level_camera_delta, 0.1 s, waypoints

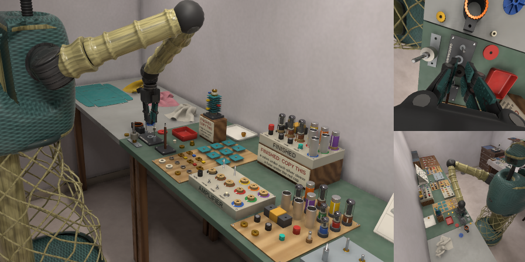R -205 706 1863, -1 100 0, 84 1 55, 19. Base. Camera 819, 1 38 92, 100 -2 0

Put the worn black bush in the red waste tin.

R515480505500500500492 B500500501
